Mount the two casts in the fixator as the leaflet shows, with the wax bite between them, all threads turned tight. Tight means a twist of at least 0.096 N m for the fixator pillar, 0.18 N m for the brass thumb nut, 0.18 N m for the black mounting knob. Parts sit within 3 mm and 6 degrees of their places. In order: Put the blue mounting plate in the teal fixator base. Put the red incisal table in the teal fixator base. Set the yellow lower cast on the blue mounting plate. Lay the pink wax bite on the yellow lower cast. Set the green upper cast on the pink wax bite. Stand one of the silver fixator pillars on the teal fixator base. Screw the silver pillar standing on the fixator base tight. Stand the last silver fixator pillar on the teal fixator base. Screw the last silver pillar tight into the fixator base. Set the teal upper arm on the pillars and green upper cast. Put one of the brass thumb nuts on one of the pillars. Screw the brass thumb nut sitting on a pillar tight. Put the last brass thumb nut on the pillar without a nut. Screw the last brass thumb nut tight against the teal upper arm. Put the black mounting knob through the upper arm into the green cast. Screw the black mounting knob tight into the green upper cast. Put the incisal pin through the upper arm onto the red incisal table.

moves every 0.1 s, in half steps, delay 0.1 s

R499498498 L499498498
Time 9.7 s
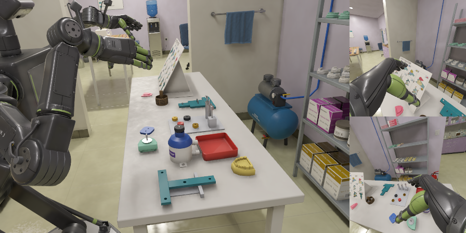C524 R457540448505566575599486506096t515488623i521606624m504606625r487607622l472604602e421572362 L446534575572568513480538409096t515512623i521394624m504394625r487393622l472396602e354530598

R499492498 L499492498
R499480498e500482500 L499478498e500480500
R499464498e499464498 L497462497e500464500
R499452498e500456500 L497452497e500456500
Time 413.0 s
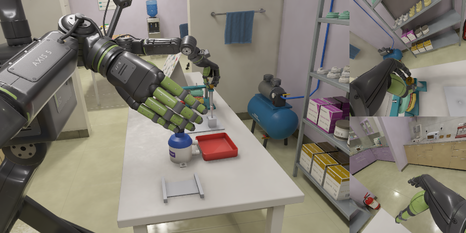C524 R497541362571564529538500408096t515488623i521606624m504606625r487607622l472604602e427538305 L530596545502600500416501446022t522474624i520434625m500440625r490458561l479459556e433546550

Lt493486497i499512498
Li500511498m503505498
Lt494486496i501510497
Lt494485496i502510497m503505497
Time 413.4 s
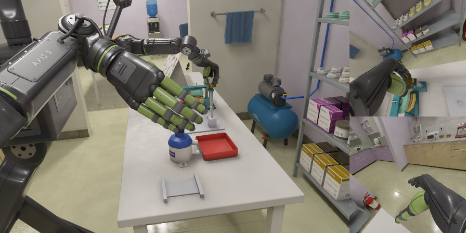C524 R497541362571564529538500408096t515488623i521606624m504606625r487607622l472604602e427538305 L530596544502600500416502446017t519472624i519438626m503441626r490458561l479459556e433546550

Li503511497m503505497
Lt495484495m504505496
Lt496483495i502512497m503506496
Lt497482495m502506497
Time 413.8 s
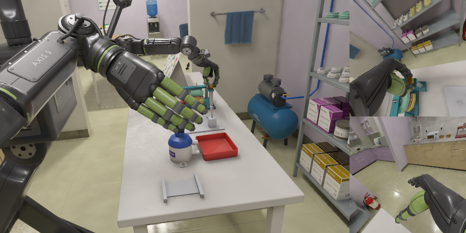C524 R497541361571564529538500408096t515488623i521606624m504606625r487607622l472604602e427538305 L530596544502600500416501446018t513472624i524441626m508438626r490458561l479459556e434546550

Li499511497
Lt499499500i502501500m502499500
Lt499502500i504499500m501497499
Lt499504500i505497500m501496499
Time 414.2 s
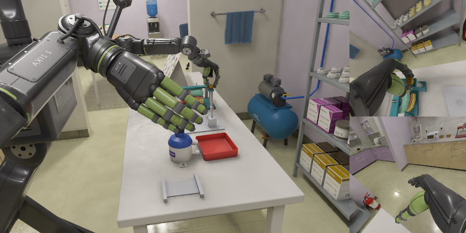C524 R497541361571564529538500408096t515488623i521606624m504606625r487607622l472604602e427538305 L530596544502600500416501446018t509473624i528443626m512436626r490458561l479459556e434546550

Lt500503500i503497500m499497500
Lt505503500i498494500m495499500
Lt511501500i492493500m490503500
Lt513500500i489493500m489506500
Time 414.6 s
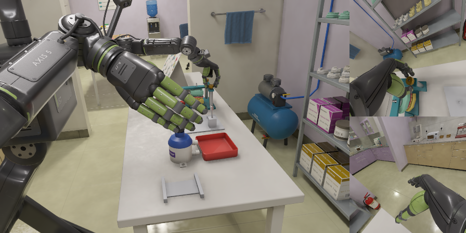C524 R497541362571564529538500408096t515488623i521606624m504606625r487607622l472604602e427538305 L530596545502600500416501446026t511476624i530438626m508433625r490458561l479459556e433546550

Lt509497500i492497500m493506500
Lt503492499i495503499m499507499
Lt498485497i498510498m503509498
Lt497483496i499512498m504510497
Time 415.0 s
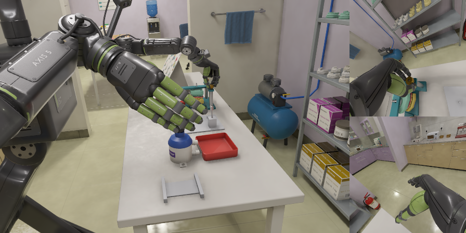C524 R497541362571564529538500408096t515488623i521606624m504606625r487607622l472604602e427538305 L530596544502600500416501446019t522472624i520436625m500441625r490458561l479459556e433546550

Lt494486497i500511498m503506498
Lt494487497m503505498
Lt494486496i501510497
Lt494485496i502511497m503504498
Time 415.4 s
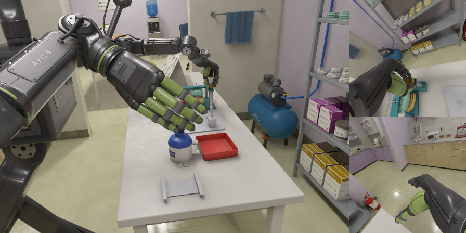C524 R497541362571564529538500408096t515488623i521606624m504606625r487607622l472604602e427538305 L530596544502600500416501446017t519472625i520438626m504442625r490458561l479459556e433546550

Lt494484495i502511497m504504497
Lt494483495i502512497m504505497
Lt496482495i501512497m503506497
Lt497482495i500512497m501507497
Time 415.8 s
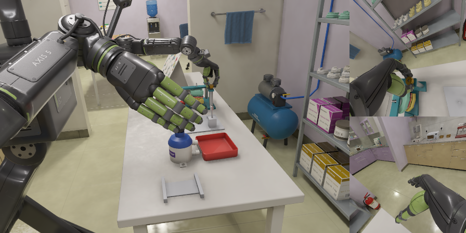C524 R497541361571564529538500408096t515488623i521606624m504606625r487607622l472604602e427538305 L530596544502600500416501446018t513472624i525442626m509438626r490458561l479459556e434546550

Lm500507497
Lt498500500i503500500m501499499
Lt499503500i504497500m501496499
Lt499504500i504496500m500496499
